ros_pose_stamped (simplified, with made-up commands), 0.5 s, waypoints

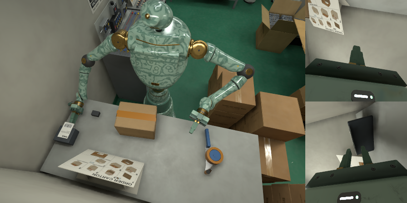R 506 -555 73, 99 3 -14, -14 -1 -99, 30. L 469 286 240, 92 -37 -15, 37 93 0, 0. Base. Camera 803 134 1148, -47 -11 -87, -20 98 -2
right_pose: {position: {x: 0.5056, y: -0.5553, z: 0.0733}, orientation: {x: -0.541, y: 0.526, z: -0.458, w: 0.470}}
right_gripper: {position: 0.0299}
left_pose: {position: {x: 0.4695, y: 0.2856, z: 0.2404}, orientation: {x: 0.144, y: 0.745, z: -0.124, w: 0.640}}
left_gripper: {position: 0.0000}
base: {forward: 0.0000, left: 0.0000, turn_left: 0.000}

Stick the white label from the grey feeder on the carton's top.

right_pose: {position: {x: 0.5425, y: -0.5517, z: 0.0750}, orientation: {x: -0.539, y: 0.528, z: -0.460, w: 0.468}}
left_pose: {position: {x: 0.4698, y: 0.2856, z: 0.2402}, orientation: {x: 0.144, y: 0.745, z: -0.124, w: 0.639}}
left_gripper: {position: 0.0001}
base: {forward: 0.0000, left: -0.0001, turn_left: 0.000}
